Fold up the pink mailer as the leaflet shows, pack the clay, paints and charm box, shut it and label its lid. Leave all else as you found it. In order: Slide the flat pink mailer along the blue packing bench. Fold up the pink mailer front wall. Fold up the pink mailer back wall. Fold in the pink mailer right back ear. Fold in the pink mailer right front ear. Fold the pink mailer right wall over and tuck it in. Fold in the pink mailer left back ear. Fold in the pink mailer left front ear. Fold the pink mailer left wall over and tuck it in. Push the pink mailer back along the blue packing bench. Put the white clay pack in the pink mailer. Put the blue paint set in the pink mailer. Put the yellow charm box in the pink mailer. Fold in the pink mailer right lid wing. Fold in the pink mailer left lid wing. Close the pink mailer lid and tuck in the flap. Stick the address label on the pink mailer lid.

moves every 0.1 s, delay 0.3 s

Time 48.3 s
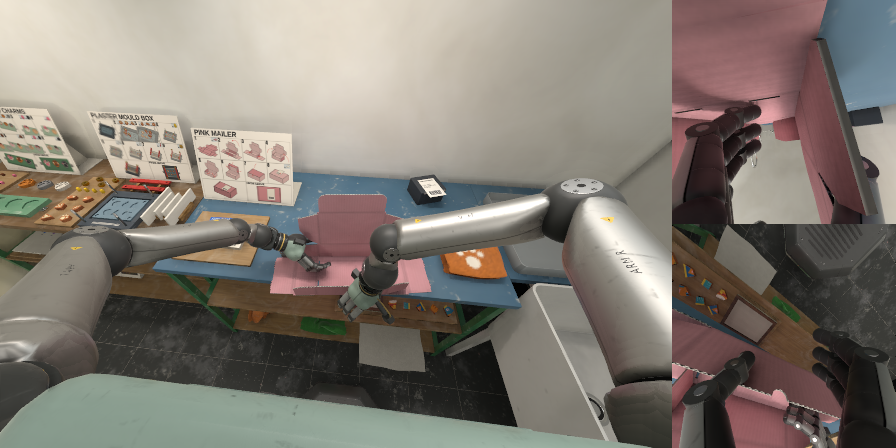C549 R520669313491599511421500439066t500457645i523541647m500541647r477541647e592565305 L489673356586552503509479597052t500536645i523466647m500466646r477466647e394588300 E506549

Lt500495499
R502491499t500497500i500503500m500503500r500503500
R505475498t500492500i500507500m500506500r500506500
R511465497499503502500t500487499i500510500m500510500r500510500 Li500492501
R522468495498509506500t500482499i500511500m500511500r500511500
R534478493497516511500t500481498i500512499m500512499r500512500e557486469
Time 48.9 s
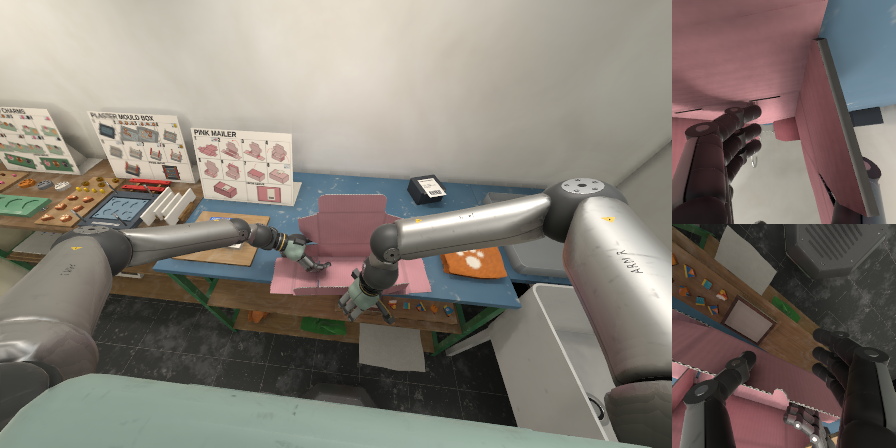C549 R520668313491599511421500439065t500458645i523541647m500541647r477541647e592565305 L489673356586552503509479597053t500536644i523466646m500466646r477466647e394588300 E506549

R544488492496523516500t500487500i500512500m500512500r500512500e572495450 Li500492502
R549494491495526519500t500490500i500512500m500512500r500512500e576506432
R550497490495527519500t500491501i500512500m500512500r500512500e570511421
R549499489496527519500t500493501i500511500m500512500r500511500e558510414 Lt500494500
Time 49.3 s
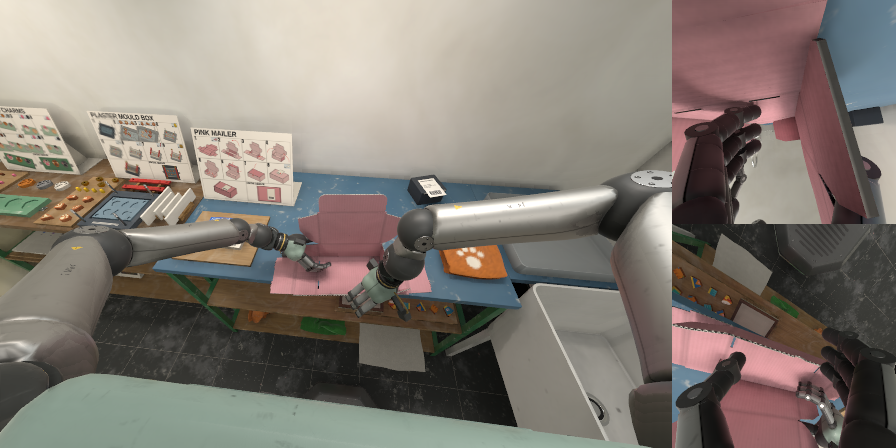C549 R529656311484598511414491450092t500443645i523553647m500553647r477553647e608557297 L490673356586551503509479597053t500536644i523466646m500466646r477466647e394588300 E506549

R548506488497526520500t500491501i500509500m500510500r500509500
R545514486498523519500t500493500i500506500r500506500
R542526484501521518500m500502500
R537536482504518517500
